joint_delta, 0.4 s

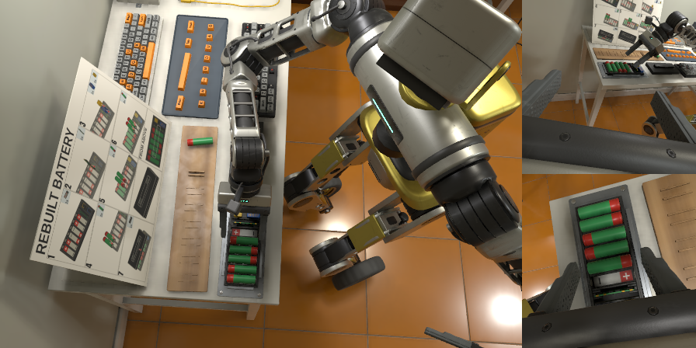R joints 42 25 -63 115 -134 73 9, 396 33 65, 26 51 -82, 89 -45 0, 74. L joints -41 31 76 117 130 -93 121, 224 407 238, 63 -72 -29, -74 -67 4, 110. Torso joints 384. Base. Camera 499 264 1059, -18 -32 -93, -92 40 4

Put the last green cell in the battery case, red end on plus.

R482681572563652454368501 B500500500
